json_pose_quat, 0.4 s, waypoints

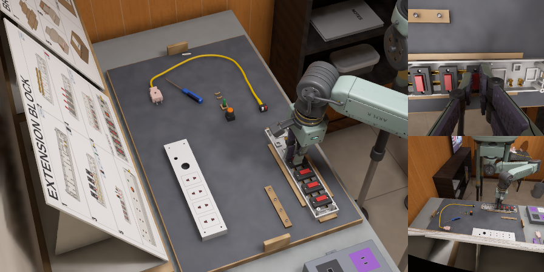R 551 108 62, 5 -8 -100, 6 -100 8, 9. Base. Camera 972 861 1124, -17 -63 -76, -96 28 -2
{"arm": {"position": [0.551, 0.108, 0.062], "rotation": [0.039, 0.998, 0.030, 0.026], "gripper": 0.009}, "base": [0.000, 0.000, 0.000]}

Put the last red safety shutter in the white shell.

{"arm": {"position": [0.550, 0.109, 0.061], "rotation": [0.015, 0.999, 0.030, 0.008], "gripper": 0.007}}
